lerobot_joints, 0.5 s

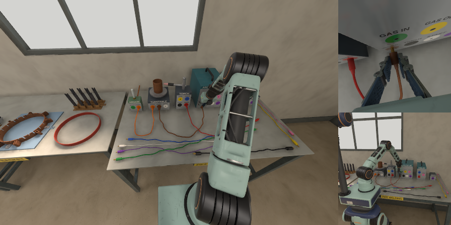R joints 22 49 3 87 19 22 -38, 675 -193 846, 42 1 -91, 2 -100 0, 20. Torso joints 344. Base. Head -4 46. Camera 0 129 1481, 69 -5 -72, -7 -100 0
{"j1.pos": 22.2, "j2.pos": 49.3, "j3.pos": 2.8, "j4.pos": 86.8, "j5.pos": 18.8, "j6.pos": 21.9, "j7.pos": -37.8, "grip.pos": 15, "t1.pos": 343.8, "forward.pos": 0.0, "left.pos": 0.0, "turn_left.pos": 0.0, "pan.pos": -4.0, "tilt.pos": 46.0}

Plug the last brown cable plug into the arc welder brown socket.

{"j1.pos": 22.4, "j2.pos": 51.3, "j3.pos": 4.0, "j4.pos": 83.3, "j5.pos": 19.2, "j6.pos": 20.7, "j7.pos": -38.1, "grip.pos": 0, "t1.pos": 343.8, "forward.pos": 0.0, "left.pos": 0.0, "turn_left.pos": 0.0, "pan.pos": -3.9, "tilt.pos": 45.9}
